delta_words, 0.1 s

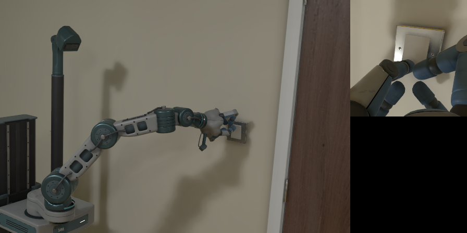R 245 399 1879, 78 24 58, -36 -59 73, 2, tips 0 0 158, 21 0 125, 0 21 125, -21 0 125. Camera 1663, 1 19 98, 100 -5 0

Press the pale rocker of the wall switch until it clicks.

R right 2 down 1 away 5 open 1i500500500m500500500r500500500
